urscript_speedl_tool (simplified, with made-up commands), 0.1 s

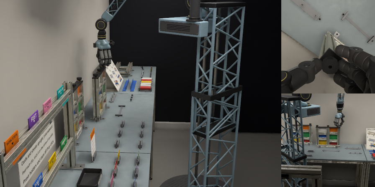R -271 515 2501, 1 100 0, 54 0 -84, 26, tips 0 -22 174, 30 21 177, 0 27 178, -30 22 177. Base. Camera 1621, 0 28 96, 100 -1 0

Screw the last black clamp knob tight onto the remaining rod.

speedl(in_tool([0.000, 0.000, 0.000, -0.02, 0.02, 1.78]), a=5)
rq_move(237)
set_thumb([0.000, 0.000, 0.000])
set_index([0.000, 0.000, 0.000])
set_middle([0.000, 0.000, 0.000])
set_ring([0.000, 0.000, 0.000])
set_base([0.000, 0.000, 0.00])
